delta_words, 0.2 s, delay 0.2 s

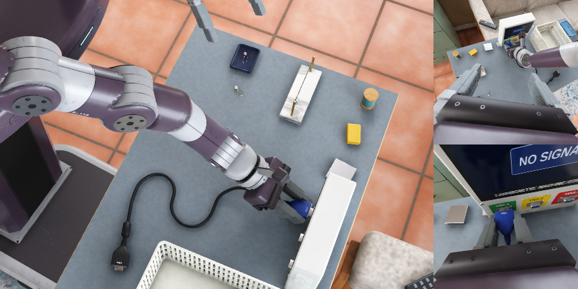R 189 1304 502, 73 61 -31, -39 -1 -92, 33. L 49 1007 745, 40 71 -58, -82 0 -57, 94. Base. Camera 1341, 1 90 44, 100 -2 0

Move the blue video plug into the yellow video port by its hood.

R left 4 away 1 tipaway 0 close 10 L right 1 near 1 tipaway 0 B500500500
